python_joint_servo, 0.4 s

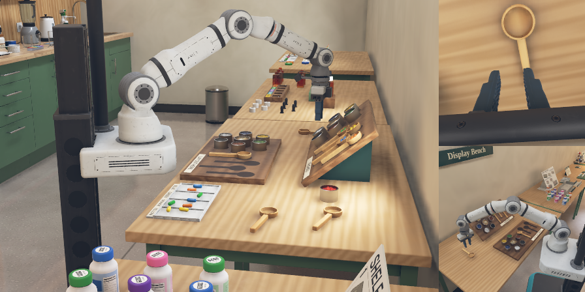R joints -16 54 62 0 64 -136, 730 188 75, 0 0 -100, 47 88 0, 28. Torso joints 474. Base. Camera 58 -1883 541, 13 96 -26, 99 -14 -1
arm.servo_j([-0.275, 0.947, 1.078, -0.005, 1.117, -2.370])
arm.gripper.move(0.028)
torso.move(0.474)
base.move(0.000, 0.000, 0.000)

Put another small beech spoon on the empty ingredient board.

arm.servo_j([-0.283, 1.055, 0.945, 0.007, 1.140, -2.508])
